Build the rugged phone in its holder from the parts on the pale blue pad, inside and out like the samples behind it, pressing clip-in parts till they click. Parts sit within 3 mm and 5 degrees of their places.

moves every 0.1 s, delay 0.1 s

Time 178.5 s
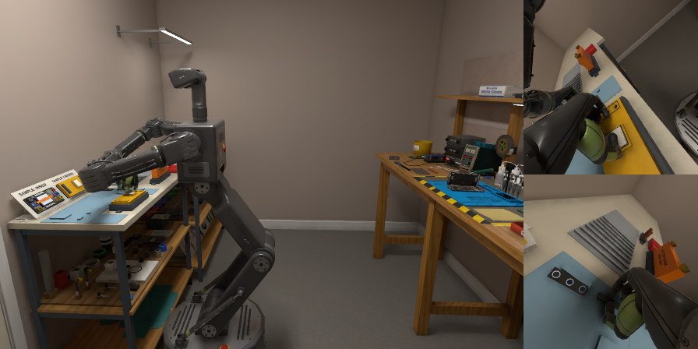C515 R311633667500600500500500600002t517534607i519557608m507545563r490543556l478542551e354554695 L343623623500600502492502400018t517476606i517429608m506457574r490459566l479460559e354577524

L501502500e501500497
L501498499e501498496
R501498500 L501492497501499499500e501496495
R502495500 L501485494
R503490498 L501476485501495500500t500499498
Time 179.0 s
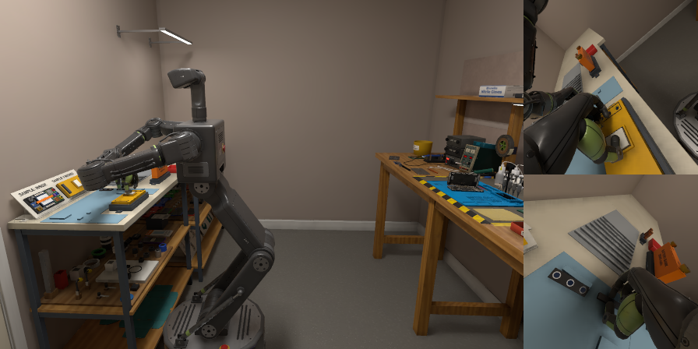C515 R310633667501600500500500600002t517534607i519557608m507545563r490543556l478542551e354553695 L343621623501600501492502400023t518481611i517429608m506457574r490459566l479460559e353576524

R503484495 L500470471501489500500t499495496
R507479486 L498469458501484500500t499495495
R512476473500501500500 L497473448500481500500
R517477461500502500500e493487477 L497478442499479499500
R520481454500502500500e492480467 L497481440499479499500t500499500
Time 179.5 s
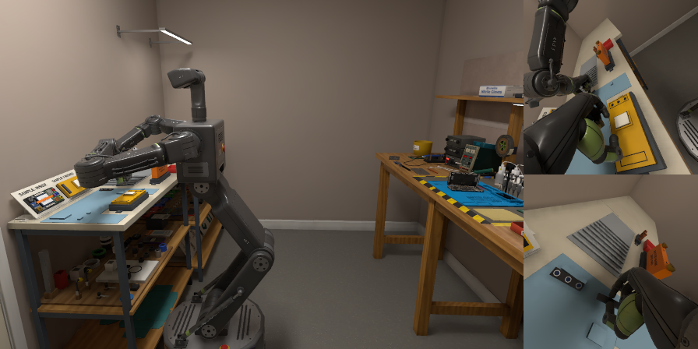C515 R312625663500600500500500600002t517534607i519557608m507545563r490543556l478542551e354549693 L342608609500600503511503401020t517478607i517429608m506457574r490459566l479460559e362568507

R521485450500502500500e492485463 L497485440499478499500
R522489449500503500500e492495461 L497488440499478500500
R523493449 L497490440499478500500
R523495450500502499500 L497491441498477499500
R523498450500502499500e498502456 L497495441498477499500
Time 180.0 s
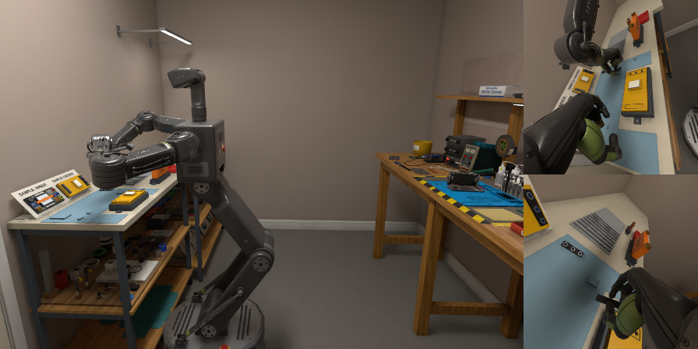C515 R325617634500600500504500600002t517534607i519557608m507545563r490543556l478542551e350543673 L340599572500600502554502416019t517477607i517429608m506457574r490459566l479460559e389561484

R522499449499502500500e499512459 L497497441498478499500
R522501449499502500500e499529462 L498501448499481500500
R522504451500503500500e502532460 L499503462499485500500
R519507459e505523460 L499505478498491500500
R514508470t502506497e506514469 L500506490499496500500
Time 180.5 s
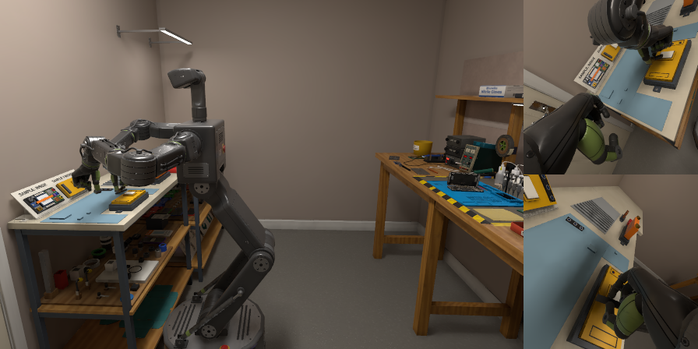C515 R337617606501600501509499600002t517534607i519557608m507545563r490543556l478542551e349553651 L339599543501600501582500442019t517477607i517429608m506457574r490459566l479460559e413557477

R509507482499501501500e506507480 L500504498
R505507492e503504490 L501501501
R503503498499500500500
hold
hold
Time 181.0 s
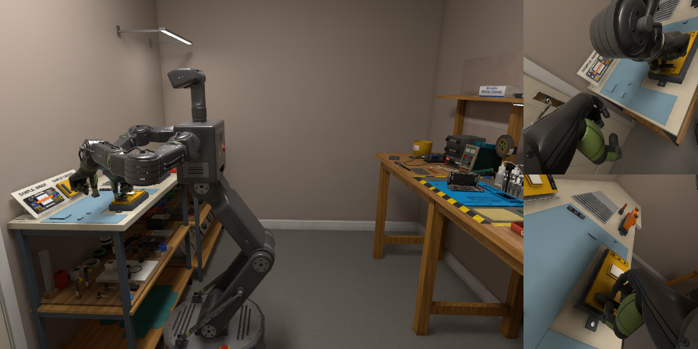C515 R341621596501600500510500599002t518534607i519557608m507545563r490543556l478542551e352557642 L338601540501600500584499445019t517477607i517429608m506457574r490459566l479460559e415557476

hold
hold
hold
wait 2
R501498502 L501498503
hold
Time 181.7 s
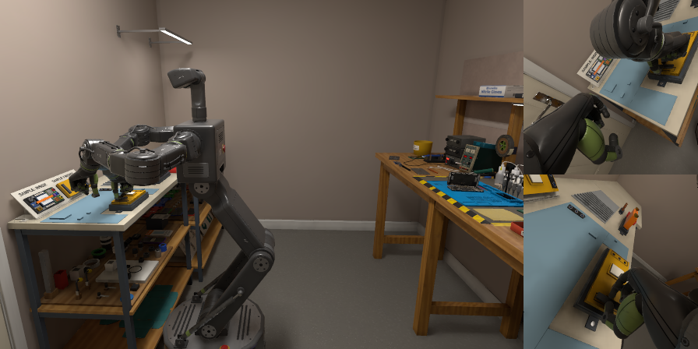C515 R341621596501600500510500599002t518534607i519557608m507545563r490543556l478542551e351557642 L338601540501600500584499445019t517477607i517429608m506457574r490459566l479460559e415557476

hold
L501499501
hold
R502500501
R502501501500502500500
R501502501500503500500
